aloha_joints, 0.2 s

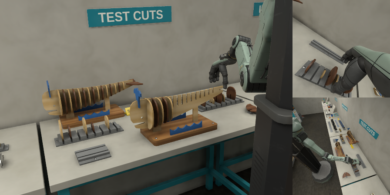R joints 9 33 78 20 -76 -29, 780 -26 933, 6 3 -100, 93 35 7, 97, tips 19 -2 149, 27 114 150, 5 114 150, -16 115 145. Torso joints 669. Base. Camera -574 341 1307, 95 2 -31, 1 -100 -5
[0.163, 0.577, 1.369, 0.353, -1.318, -0.500, 0.84, 0.019, -0.002, 0.149, 0.027, 0.114, 0.150, 0.005, 0.114, 0.150, -0.016, 0.115, 0.145, 0.669, 0.000, 0.000, 0.000]

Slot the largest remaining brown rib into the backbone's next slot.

[0.162, 0.557, 1.310, 0.361, -1.244, -0.528, 0.75, 0.019, 0.005, 0.149, 0.027, 0.108, 0.150, 0.005, 0.107, 0.150, -0.016, 0.108, 0.145, 0.669, 0.000, 0.000, 0.000]
